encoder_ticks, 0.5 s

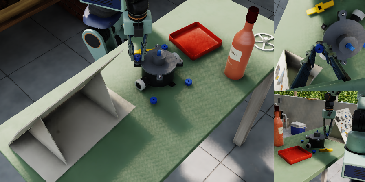R joints 92 28 41 116 -26 45 -152, 261 -362 113, 0 -1 -100, 89 45 0, 25. Torso joints 432. Camera 590 -1219 992, -23 60 -77, 93 36 0
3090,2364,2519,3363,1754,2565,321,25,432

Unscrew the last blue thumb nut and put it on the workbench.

3082,2312,2475,3385,1823,2558,589,18,431
